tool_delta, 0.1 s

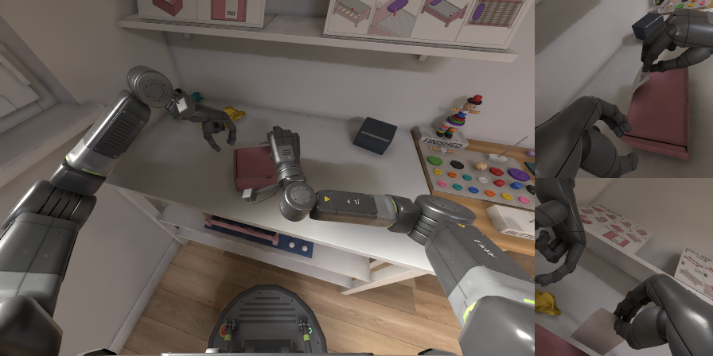R 17 355 413, -12 52 85, -9 -86 51, 0, tips 15 41 123, 23 51 125, 6 51 125, -10 43 56, -22 42 51. L -131 368 411, 11 99 -12, -72 0 -70, 29, tips 15 -25 124, 23 -69 125, 6 -69 126, -10 -40 66, -21 -39 60. Base. Head 0 46. Camera 514, 0 79 61, 100 0 0

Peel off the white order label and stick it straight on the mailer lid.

R500490497t501512495i499492497m499493496r500500500l500500500 L505485502498497511501t500500500i501500501m500500500r500500500l500500500 B500500500
